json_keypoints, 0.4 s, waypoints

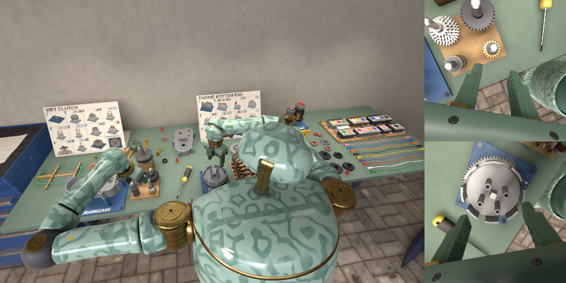R 443 54 159, 1 -2 -100, -80 -60 0, 67. L 383 399 172, 28 -19 -94, -57 -82 0, 33. Base. Camera -191 174 865, 74 -12 -67, -17 -99 -1
{"right": {"points": [441.5, 55.6, 279.3, 477.8, 79.7, 159.4, 408.6, 27.5, 159.3]}, "left": {"points": [349.3, 421.8, 284.5, 367.9, 377.1, 171.5, 398.4, 420.9, 171.7]}, "base": [0.0, 0.0, 0.000]}

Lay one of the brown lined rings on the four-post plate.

{"right": {"points": [433.8, 30.7, 297.0, 459.1, 31.9, 177.0, 408.6, 25.4, 177.1]}, "left": {"points": [349.5, 421.7, 284.4, 368.0, 377.0, 171.4, 398.5, 420.8, 171.7]}}
